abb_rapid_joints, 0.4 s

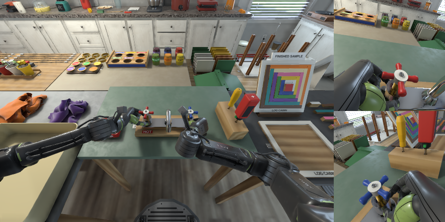R joints 39 26 -70 122 -13 -113 146, 469 -113 905, 70 24 -68, 33 -94 1, 11, tips 9 30 122, 14 68 125, 7 45 63, -10 43 55, -22 42 51. L joints 48 56 -72 120 20 -40 114, 481 100 902, 18 -72 -67, -97 -25 1, 19, tips 15 -24 124, 14 -71 125, 7 -45 63, -10 -43 55, -22 -42 50. Torso joints 422. Base. Head 0 48. Camera 98 -1 1390, 67 0 -74, 0 -100 0
T_ROB_R: MoveAbsJ [39.2,26.5,-70.0,121.7,-13.2,-112.7,145.8], vmax, fine, tool0;
T_ROB_R: g_MoveTo 11.3;
T_ROB_R: Set_thumb [9.5,29.9,121.8];
T_ROB_R: Set_index [14.4,67.8,124.6];
T_ROB_R: Set_middle [6.6,44.6,62.9];
T_ROB_R: Set_ring [-9.8,43.4,55.3];
T_ROB_R: Set_little [-22.1,42.1,50.5];
T_ROB_L: MoveAbsJ [48.0,56.0,-72.3,119.6,19.9,-40.3,113.6], vmax, fine, tool0;
T_ROB_L: g_MoveTo 19.5;
T_ROB_L: Set_thumb [14.9,-23.6,124.5];
T_ROB_L: Set_index [14.2,-71.2,124.7];
T_ROB_L: Set_middle [6.5,-44.9,62.6];
T_ROB_L: Set_ring [-9.8,-43.3,55.4];
T_ROB_L: Set_little [-22.1,-42.2,50.4];
Set_torso [422.3];
Set_base [0.0,0.0,0.0];
Set_head [-0.1,48.1];

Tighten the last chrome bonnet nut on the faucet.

T_ROB_R: MoveAbsJ [39.1,26.3,-69.9,121.5,-13.4,-112.6,145.8], vmax, fine, tool0;
T_ROB_R: g_MoveTo 0.1;
T_ROB_R: Set_thumb [18.0,53.7,113.4];
T_ROB_R: Set_index [20.7,37.6,112.6];
T_ROB_R: Set_middle [6.6,44.1,63.5];
T_ROB_R: Set_ring [-9.9,43.7,55.2];
T_ROB_R: Set_little [-21.7,42.1,50.5];
T_ROB_L: MoveAbsJ [48.2,56.0,-72.4,119.4,20.1,-39.9,113.3], vmax, fine, tool0;
T_ROB_L: g_MoveTo 4.0;
T_ROB_L: Set_thumb [16.6,-59.0,110.8];
T_ROB_L: Set_index [19.1,-41.7,114.5];
T_ROB_L: Set_middle [6.6,-44.1,63.0];
T_ROB_L: Set_ring [-9.9,-42.7,55.6];
T_ROB_L: Set_little [-21.6,-41.8,51.2];
Set_base [0.1,0.0,0.0];
